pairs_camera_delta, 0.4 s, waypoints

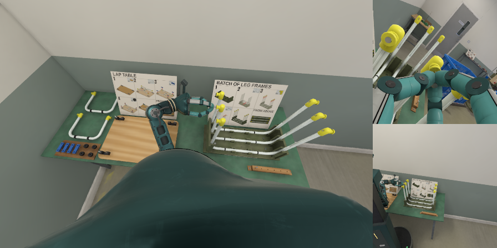R 104 -76 538, 99 11 -10, -14 76 -63, 0, tips 0 -7 151, 6 3 152, -7 4 151. Base. Camera 779, 0 -49 -87

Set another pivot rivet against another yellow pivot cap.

position x=+9 y=+1 z=-1 thumb thumb_x=-1 thumb_y=+11 thumb_z=-6 index index_x=-14 index_y=-7 index_z=-9 middle middle_x=+14 middle_y=-9 middle_z=-10 | base forward=+0 left=+0 turn_left=+0.0
